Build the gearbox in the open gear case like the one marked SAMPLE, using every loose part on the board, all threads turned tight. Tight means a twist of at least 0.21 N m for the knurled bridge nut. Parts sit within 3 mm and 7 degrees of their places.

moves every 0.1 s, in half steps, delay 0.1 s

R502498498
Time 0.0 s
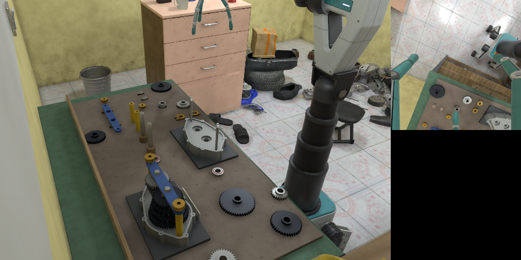C536 R514619599500600500539500408175t500404700i583548700m417548700e576558661

hold
R498498494498500500500
R495500490496498500500
R487504483494498498500
R482508479492496497500e478522496
R474510470488496495500
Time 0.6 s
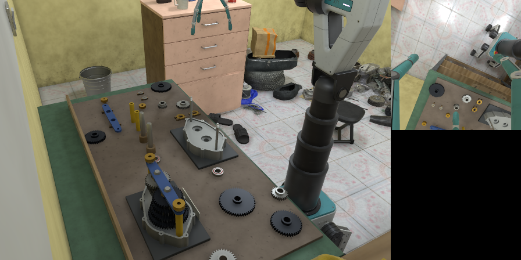C536 R512619597501600498540497408175t500404700i583548700m417548700e574560660

R467512463486496495500
R459514455485494493500
R454516446483492493500
R449518436483490491500
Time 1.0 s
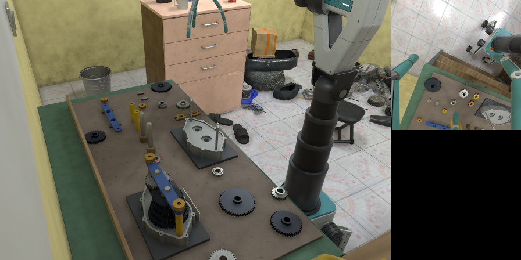C536 R506622591505599490542488410175t500404700i583548700m417548700e565566658

R445520428481490490500
R442520417481488490500
R441520407481486490500e412544449
R440518397483484491500e410534441
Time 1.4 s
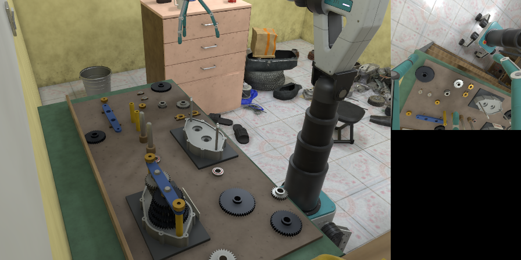C536 R497625578512597479547476415175t500404700i583548700m417548700e550575650

R439514387485482491500e405526428
R441512379485482491500e398522414
R442510371487480491500e399516404
R446506363489480491500e402508394
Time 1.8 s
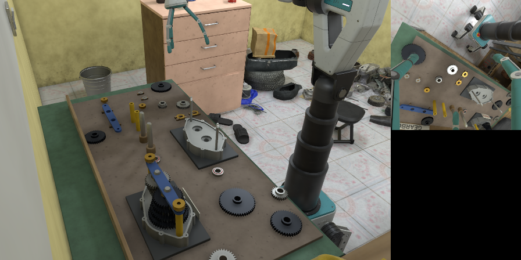C536 R487628559521594472553465423175t500404700i583548700m417548700e533579636

R451500358492478493500e407502384
R455494352494478496500e411494375
R461490351498478498500e420482369
R468484349500478500500e428476362
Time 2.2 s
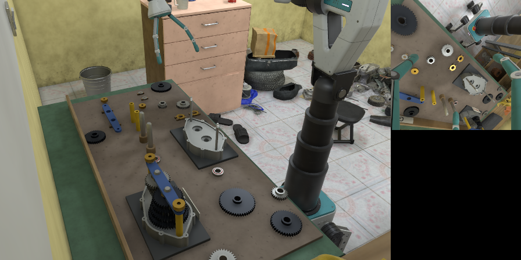C536 R479629534530591471561458432175t500404700i583548700m417548700e517578615

R471478351502478502500e439462359
R477472352504478506500e449456356
R481468356507478509500e461448353
R487462361509480511500e473446352
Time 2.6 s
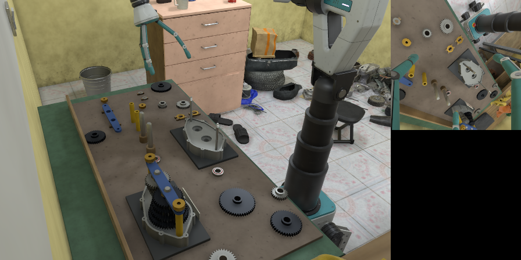C536 R473626510533591477570460441175t500404700i583548700m417548700e508571589

R490456369509482513500
R496450375509484515500e497440363
R499450382511484519500e506438366
R501446390510486521500e516436375
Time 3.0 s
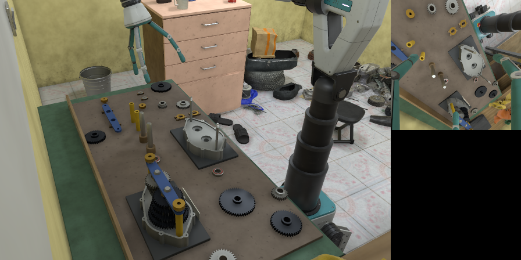C536 R471619488529595485578468447175t500404700i583548700m417548700e506561565

R504442396510486521500e525440382
R507442406508488521500e529442390
R509442414508488521500
R510444423506490521500
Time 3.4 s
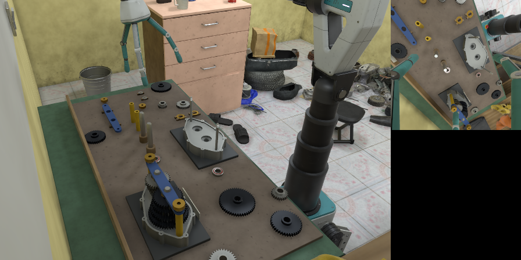C536 R471610471519598493585480452175t500404700i583548700m417548700e511551545

R512446429506492521500
R513448439507492519500
R514452447505494516500e535468435
R514458455505494514500e534474446
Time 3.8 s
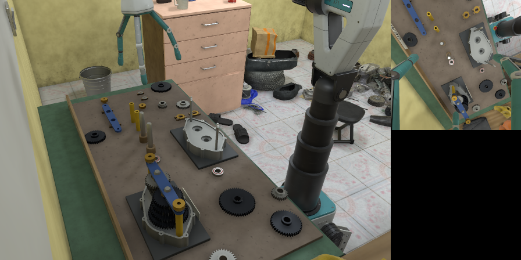C536 R471601460508600498589492456175t500404700i583548700m417548700e517545532

R513466465503496512500e527478456
R510472473501496510500
R508480481501498508500
hold
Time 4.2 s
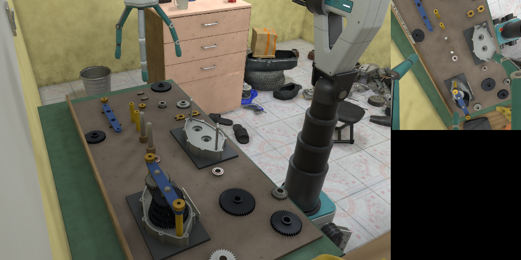C536 R472596454501600500591499458175t500404700i583548700m417548700e521541527

hold
hold
hold
hold
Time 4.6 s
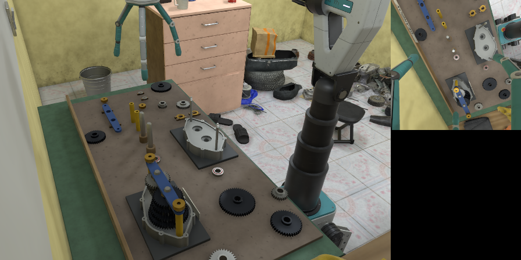C536 R472595453500600500591500458175t500404700i583548700m417548700e521541526

R506498498
R508496499
R510496499
hold
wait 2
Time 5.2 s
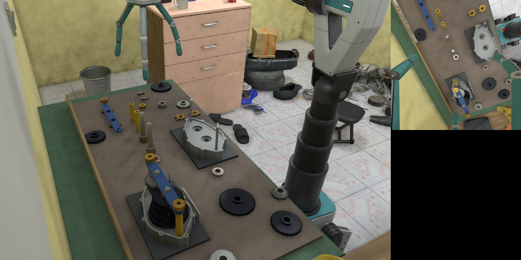C536 R473595453500600500591500458175t500404700i583548700m417548700e521540527

hold
R504504498
R504516498e498526494
R502534500e494546494
R502554500e490566495
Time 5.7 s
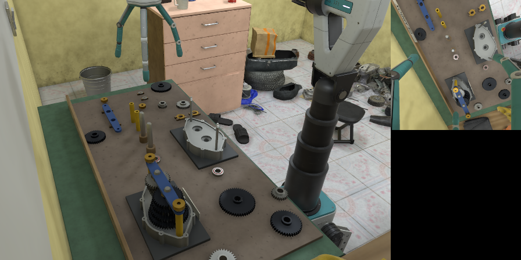C536 R473597453500600500591500459175t500404700i583548700m417548700e521543527

R500566500e486574501
R504572500500500498500e484574503
R504568500e484572505
R504560500e486564503
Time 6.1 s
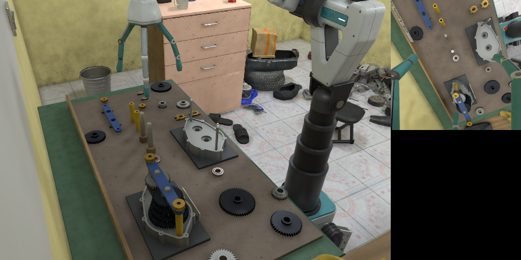C536 R473610453501600500591499458175t500404700i583548700m417548700e518555528

R504552498e486562503
R504544498e488556501
R506534500500500502500e488552503
R506520500e490540501
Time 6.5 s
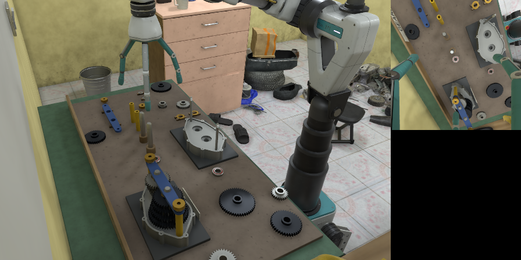C536 R473618453501600500591499459175t500404700i583548700m417548700e516564529

hold
hold
hold
hold
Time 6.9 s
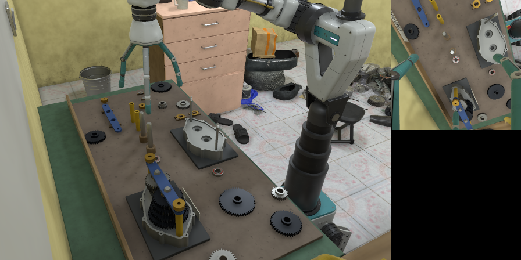C536 R473619453500600500591500458175t500404700i583548700m417548700e515566530

hold
hold
hold
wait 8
R504510500t500503500i497499500m503499500
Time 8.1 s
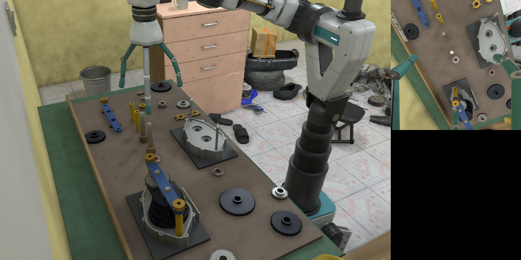C536 R473619453500600500591500459175t500404700i583548700m417548700e515566530

R504526500t500509500i492496500m508496500
R504550500500502500500t500512500i490494500m510494500
R502568500t500511500i491494500m509494500
R502584500500504500500t500511500i491494500m509494500
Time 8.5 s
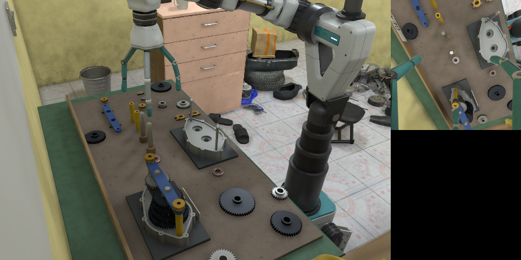C536 R473624453500600500591500458157t500415700i574543700m426543700e513570532

R502590498t500511500i491495500m509495500
R504590498500504500500t500511500i490495500m510495500
R504584498t500511500i490495500m510495500
R504572500t500511500i490494500m510494500
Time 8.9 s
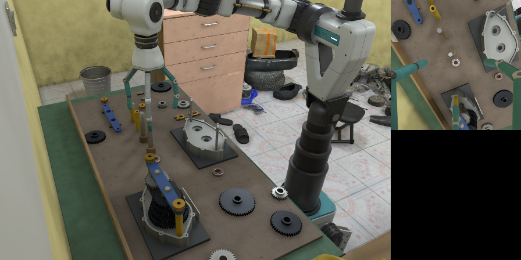C536 R473640453500600500590500456130t500429700i562536700m438536700e510577534

R504560500500502500500t500511500i491494500m509494500
R502542500t500511500i490494500m510494500
R502528498t500511500i490494500m510494500
R502514498t500511500i490494500m510494500
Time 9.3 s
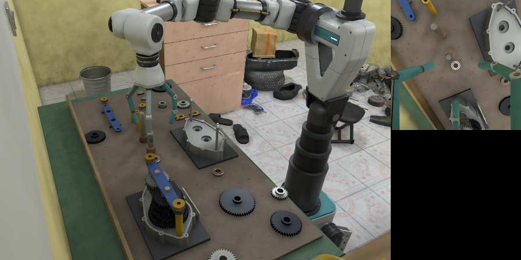C536 R473650453500600500589500455101t500444700i550529700m450529700e509581535

Rt500512500i490494500m510494500
Rt500512491i490494493m510494493
R504498500t500512480i489494483m511494483
Rt500512470i490494473m510494473
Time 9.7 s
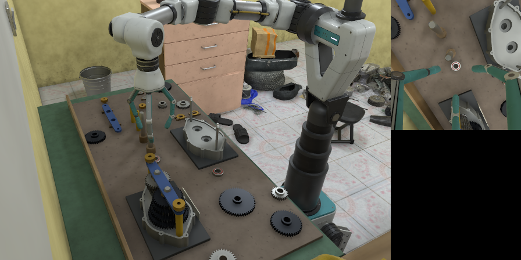C536 R473651453500600500589500455068t500460694i535520696m465520696e509582535

Rt500508482i493496482m507496482
Rt500509497i489494495m511494495
Rt500501496i499500493m501500493
Rt500503497i496498497m504498497
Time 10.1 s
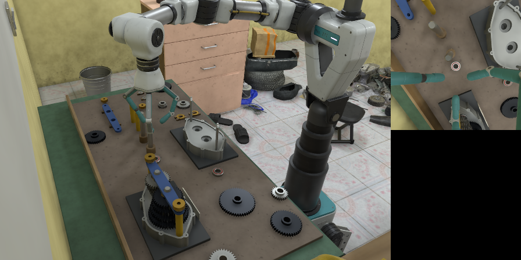C536 R473651453500600500589500455040t500473674i523513676m477513676e509582535

Rt500513490i485491490m515491490
Rt500499498i501501497m499501497
hold
Rt500491502
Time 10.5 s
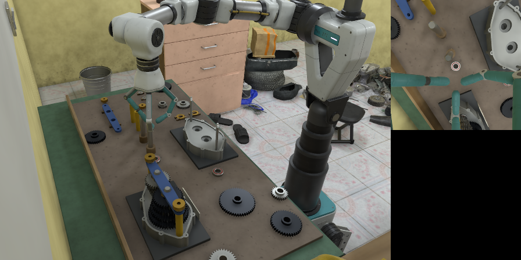C536 R473651453500600500589500455029t500477666i517510667m483510667e509582535

Ri504502500m496502500
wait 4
R502498500
hold
hold
R502516498
R502538498
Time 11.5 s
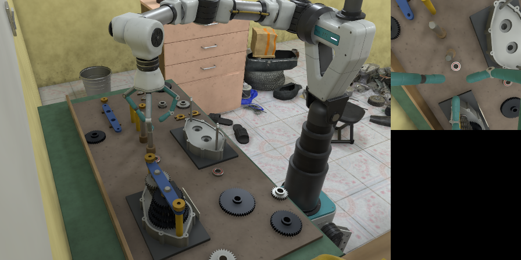C536 R473651453500600500589500455043t500472667i524514667m476514667e509582535

R502572498
R502596500
R502612500
R502616500
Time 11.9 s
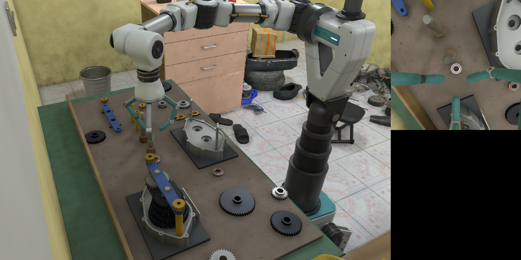C536 R473664453500600500589500455043t500472667i524514667m476514667e508589535

R502606500
R504588500
R504562500
R504542500
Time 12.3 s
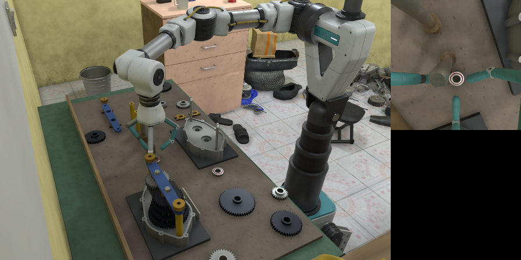C536 R473681453501600500589500455043t500472667i524514667m476514667e507598535

hold
hold
R502500498
hold
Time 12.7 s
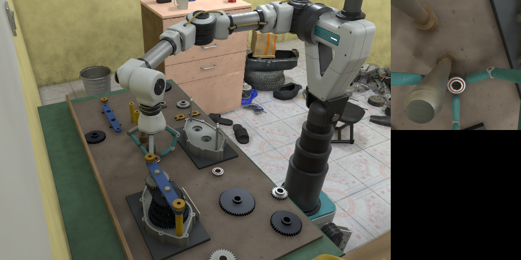C536 R473685453500600500589500455043t500472667i524514667m476514667e507599535

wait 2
Rt500506500i495497500m505497500
Rt500510500i491495500m509495500
Rt500503499i497498499m503498499
Rt500501500i499500500m501500500
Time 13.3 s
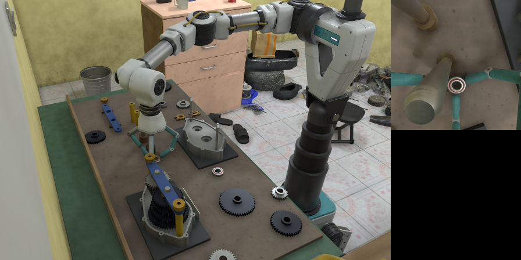C536 R473685453500600500589500455030t500479667i519511667m481511667e508599534

Rt500501500i499500500m501500500
Rt500506498i494497498m506497498
Rt500501500i499499500m501499500
Rt500501500i498499499m502499499
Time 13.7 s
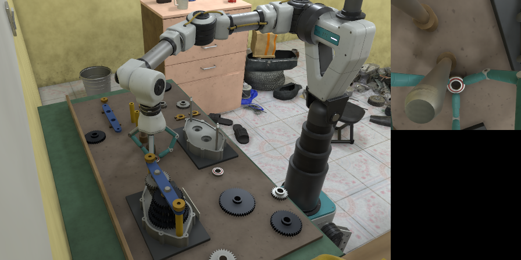C536 R473685453500600500589500455027t500481666i518510667m482510667e508599534

Rt500503498i494497497m506497497
Rt500504498i494496497m506496497
R504492500t500505498i492496497m508496497
R504480500t500506498i492495496m508495496
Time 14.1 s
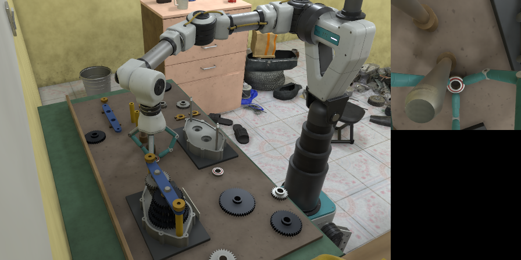C536 R473685453500600500589500455027t500481666i518510667m482510667e508599535

R502454500t500507497i491495496m509495496
R502424500i490494495m510495495
R502398500t500508496m511494495
R504380500t500509495i489493494m512494494
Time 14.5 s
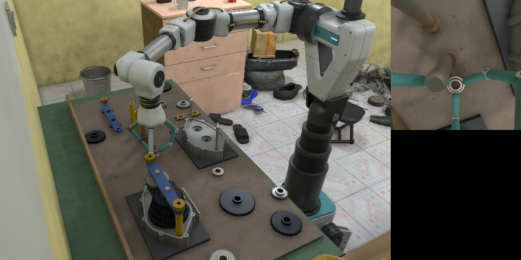C536 R472675453500600500589500455027t500481666i518510667m482510667e507594536

R510380503
R519394512
R536424527
R555456544
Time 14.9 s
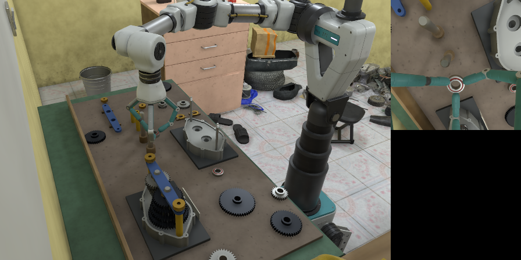C536 R475657455500600500589500455027t500481666i518510667m482510667e507585539

R573488562
R586514575e482488597
R596530582e484500597
R600538582e489504593
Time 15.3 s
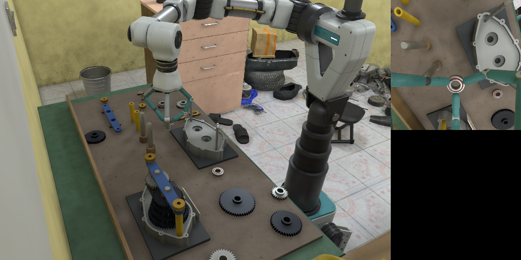C536 R488658467499600500589500455027t500481666i518510667m482510667e504582555

R594536578
R585534569
R568524555
R551518540
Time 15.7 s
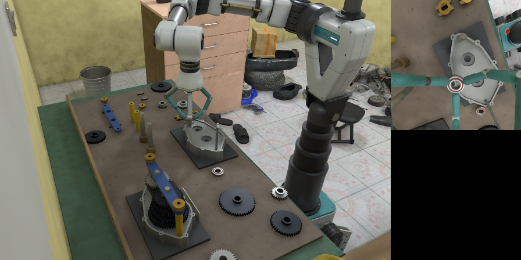C536 R502664479499600500589500455027t500481666i518510667m482510667e503583568

R532510525
hold
hold
hold
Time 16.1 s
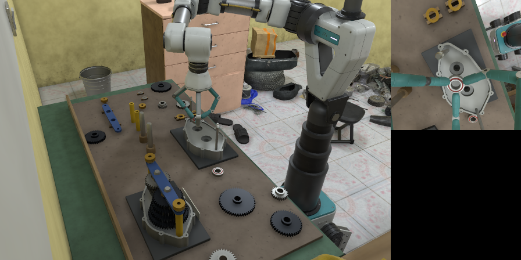C536 R506665482500600500589500455027t500481666i518510667m482510667e503584571

hold
R504512506
R503526512
R504540520
R504542522
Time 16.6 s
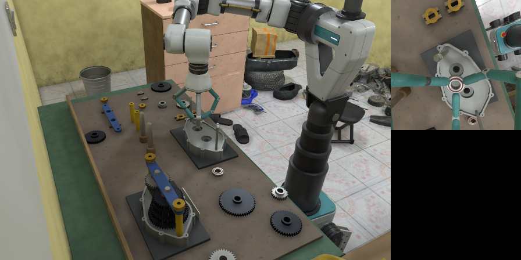C536 R506667483500600500589500455027t500481666i518510667m482510667e503585571

R505538516
R503528508
R502518502
R502512500
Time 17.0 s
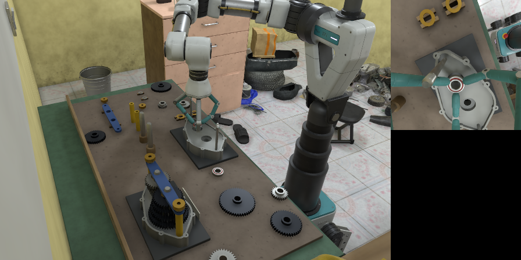C536 R506675486500600500589500455027t500481666i518510667m482510667e502588574

R502506500
hold
hold
hold
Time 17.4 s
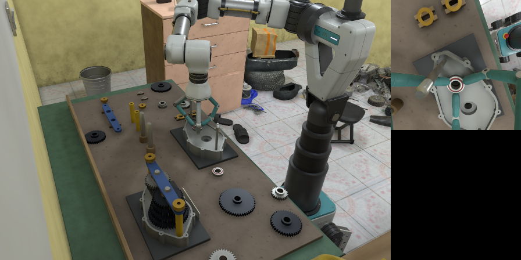C536 R506676486500600500589500455028t500481666i518510667m482510667e502589574

Rt500506497i491495495m509495495
Rt500502499i497498499m503498499
Rt500499500i501500500m499500500
Rt500498500i501501500m499501500
Rt500498500i502501500m498501500
Rt500495500i503502500m497502500
Rt500496501i503502500m497502500
Rt500497501
hold
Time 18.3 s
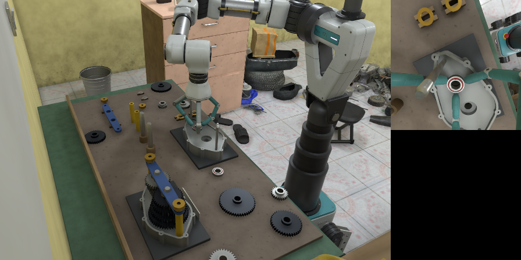C536 R506676486500600500589500455037t500475667i522513667m478513667e502589574

R502490498
R502480498t500499500
R502476498
R504476500
hold
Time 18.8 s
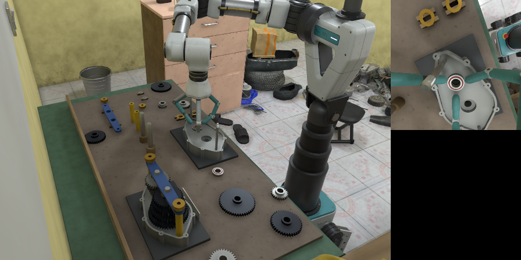C536 R506673486500600500589500455038t500474667i522513667m478513667e503588574

hold
hold
R502498498
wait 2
Rt500505500i495497500m505497500
Rt500510500i491495500m509495500
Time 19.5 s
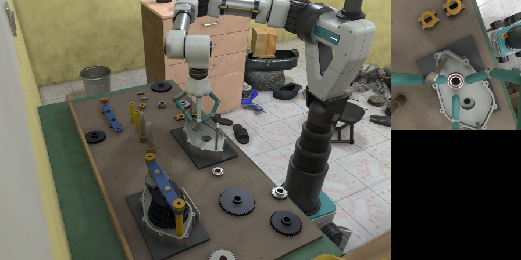C536 R506672486500600500589500455038t500475667i522513667m478513667e503587574

Rt500503499i497498499m503498499
Rt500501500i499500500m501500500
Rt500500501i500499500m500500501
Rt500506498i494497498m506497498
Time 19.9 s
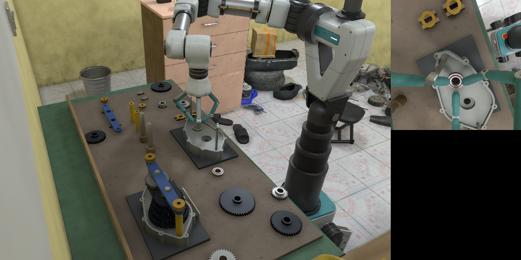C536 R506672486500600500589500455026t500480667i517510667m483510667e503587574

Rt500501500i499499500m501499500
Rt500501500i499500500m501499500
Rt500504498i496498498m504497498
Rt500501500i499500500m501499500
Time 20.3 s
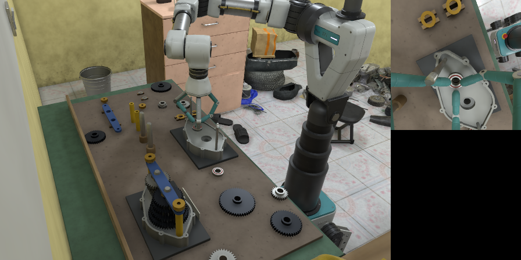C536 R506672486500600500589500455020t500483667i514508667m486508667e503587574

Rt500503498i495497498m505497498
Rt500498502i502501502m498501502
R502502498t500499502
R502512498m497502502
R502520498
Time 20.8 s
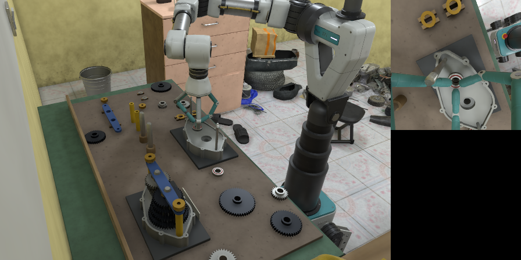C536 R506673486500600500589500455017t500484667i513508667m487507667e502588574

R502522498
R500522498
R500520498
R500524500
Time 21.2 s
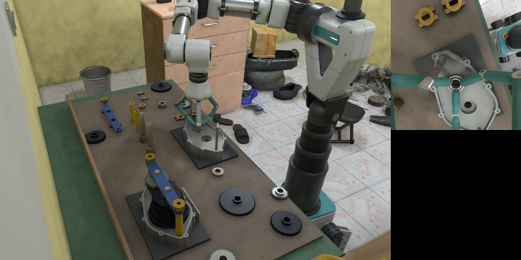C536 R506676486500600500589500455017t500485667i513508666m487508667e502589574

R502526500i501500502
R502526500
Ri502501505
R502520500t500501500i500500502m502499500
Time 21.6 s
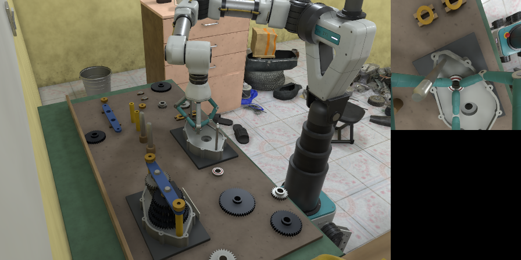C536 R506677486500600499589500455016t500485666i512507664m487508666e502590574

R502510500t500504498i495497500m506496498
R502502500t500508496i491495497m510494495
R502496500
R504492502m509493496
